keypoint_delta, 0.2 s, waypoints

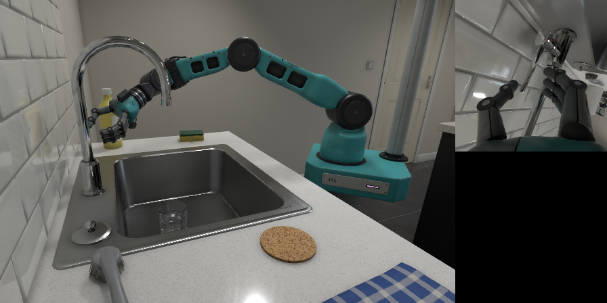R -330 177 689, -50 47 -73, 85 41 -32, 38, tips 0 -28 122, 19 25 123, 0 25 123, -19 25 123. Camera 1226, 0 32 95, 100 -2 0

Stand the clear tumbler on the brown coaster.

R555486525480531545500525515t500493500i500509500m500509500r500509500
